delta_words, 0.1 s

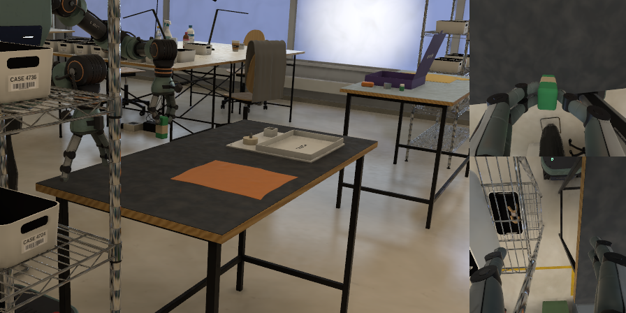R -331 411 1346, 0 100 0, 51 0 86, 126, tips 0 -75 146, 12 74 147, -12 74 147. L -227 415 1964, -1 100 0, -65 0 -76, 23, tips 0 20 145, 12 -20 147, -12 -20 147. Base. Camera 533, 1 26 96, 100 -5 0

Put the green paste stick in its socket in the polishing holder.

R right 0 L right 25 up 7 away 13 cw 9 close 15t500484494i500513496m500513496 B500500500
